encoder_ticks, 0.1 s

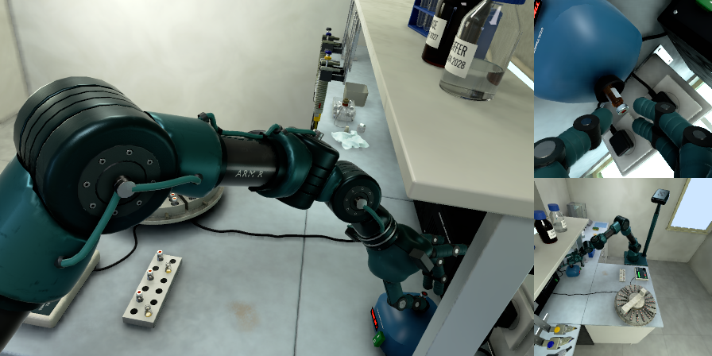R joints 43 35 84 31 24 -19, 447 -621 1024, 3 -68 -73, 67 -53 52, 18, tips 0 -19 144, 35 100 131, 12 17 146, -12 16 146, -35 100 131. Camera -47 -367 1525, 83 5 -55, 14 -99 11
2539,2446,3003,2405,2317,1835,18,0,-19,144,35,100,131,12,17,146,-12,16,146,-35,100,131

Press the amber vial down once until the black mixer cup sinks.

2539,2446,3003,2405,2317,1835,19,0,-19,144,35,102,129,12,18,146,-12,16,146,-35,102,129
